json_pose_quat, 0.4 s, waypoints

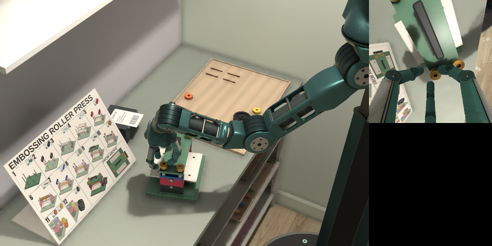R 559 -233 143, 0 0 -100, -3 100 0, 35, tips 0 -25 152, 23 13 153, -22 13 152. Base. Camera 963 876 1303, -30 -70 -65, -92 39 1
{"arm": {"position": [0.559, -0.233, 0.143], "rotation": [0.001, -0.014, 1.000, -0.001], "gripper": 0.035, "thumb": [0.000, -0.025, 0.152], "index": [0.023, 0.013, 0.153], "middle": [-0.022, 0.013, 0.152]}, "base": [0.000, 0.000, 0.000]}

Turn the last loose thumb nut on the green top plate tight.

{"arm": {"position": [0.595, -0.226, 0.141], "rotation": [0.000, -0.014, 1.000, -0.001], "gripper": 0.036, "index": [0.024, 0.014, 0.154]}, "base": [0.000, 0.000, 0.001]}
